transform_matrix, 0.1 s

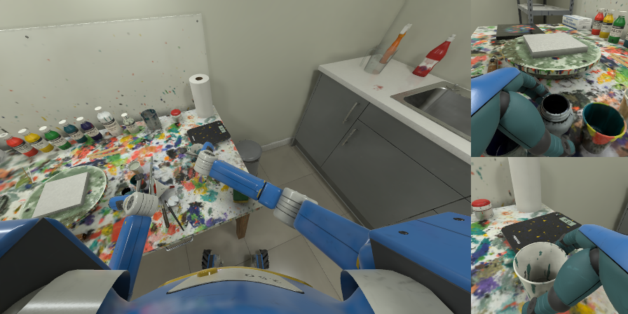R 612 178 58, 30 57 -76, 88 -47 0, 80, tips 15 0 124, 21 94 126, 4 94 125. L 406 439 38, 62 24 -74, 36 -93 0, 68, tips 15 -5 125, 21 -88 125, 4 -88 125. Base. Head 0 52. Camera 128 2 651, 62 0 -79, 0 -100 0
right matrix: 0.355 0.885 0.303 0.612 0.677 -0.466 0.569 0.178 0.645 0.003 -0.765 0.058; gripper: 0.080; thumb: 0.015 0.000 0.124; index: 0.021 0.094 0.126; middle: 0.004 0.094 0.125
left matrix: 0.692 0.363 0.623 0.406 0.270 -0.932 0.243 0.439 0.669 0.000 -0.743 0.038; gripper: 0.068; thumb: 0.015 -0.005 0.125; index: 0.021 -0.088 0.125; middle: 0.004 -0.088 0.125
base: 0.000 0.000 0.000
head: -0.002 0.906

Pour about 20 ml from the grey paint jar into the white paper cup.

right matrix: 0.355 0.884 0.303 0.613 0.677 -0.467 0.568 0.178 0.644 0.003 -0.765 0.057; gripper: 0.057; thumb: 0.015 0.012 0.124; index: 0.021 0.083 0.126; middle: 0.004 0.082 0.125
left matrix: 0.693 0.363 0.623 0.406 0.270 -0.932 0.243 0.440 0.669 0.000 -0.743 0.038; gripper: 0.046; thumb: 0.015 -0.015 0.125; index: 0.021 -0.076 0.125; middle: 0.004 -0.076 0.125
head: -0.003 0.907
